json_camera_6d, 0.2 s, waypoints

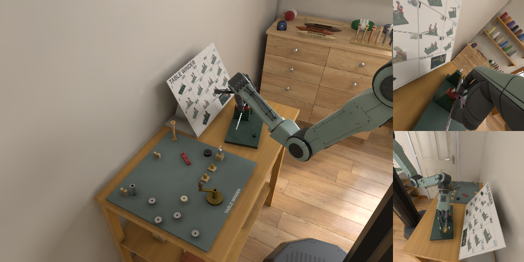R 221 -108 1461, 15 72 68, 31 -68 66, 4, tips 22 39 129, 24 71 131, 8 54 76, -13 52 67. Base. Camera 976, -2 -75 -66
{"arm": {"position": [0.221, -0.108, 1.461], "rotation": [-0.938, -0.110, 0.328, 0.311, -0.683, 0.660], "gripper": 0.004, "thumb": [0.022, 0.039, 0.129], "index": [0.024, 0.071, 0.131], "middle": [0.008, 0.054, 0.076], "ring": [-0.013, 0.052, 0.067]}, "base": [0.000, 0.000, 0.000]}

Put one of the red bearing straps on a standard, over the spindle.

{"arm": {"position": [0.220, -0.108, 1.459], "rotation": [-0.938, -0.111, 0.328, 0.312, -0.684, 0.660], "gripper": 0.000, "thumb": [0.023, 0.043, 0.127], "index": [0.025, 0.067, 0.129], "middle": [0.008, 0.054, 0.076], "ring": [-0.013, 0.052, 0.067]}, "base": [0.000, 0.000, 0.000]}
